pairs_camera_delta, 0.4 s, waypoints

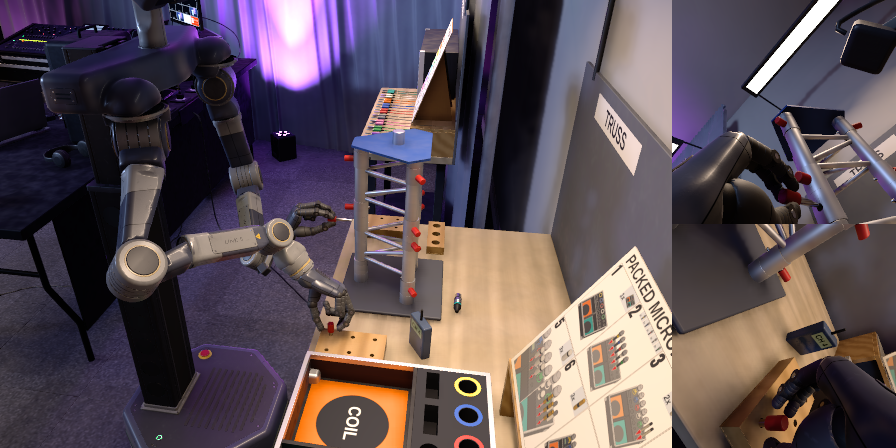R -13 225 1225, 4 99 13, 100 -5 5, 27, tips 15 26 124, 24 68 126, 6 68 125, -10 40 66, -21 39 60. L -15 -12 1388, 100 -5 -6, 7 87 48, 7, tips 16 -37 124, 24 -59 125, 6 -57 125, -10 -43 56, -22 -42 51. Base. Camera 861, -2 -87 -49

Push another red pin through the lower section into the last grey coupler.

R: position x=+0 y=+0 z=+0 rotation rx=+0.0 ry=+0.1 rz=-0.2 grip=+1 thumb thumb_x=+0 thumb_y=+0 thumb_z=+0 index index_x=+0 index_y=+1 index_z=+0 middle middle_x=+0 middle_y=+0 middle_z=+0 ring ring_x=+0 ring_y=+0 ring_z=+0 little little_x=+0 little_y=+0 little_z=+0 | L: position x=+10 y=+1 z=-1 rotation rx=+0.0 ry=-0.2 rz=-0.1 grip=-7 thumb thumb_x=+0 thumb_y=-11 thumb_z=-3 index index_x=-1 index_y=+6 index_z=-2 middle middle_x=+0 middle_y=+3 middle_z=-1 ring ring_x=+0 ring_y=+0 ring_z=+0 little little_x=+0 little_y=+0 little_z=+0 | base forward=+1 left=+0 turn_left=+0.0
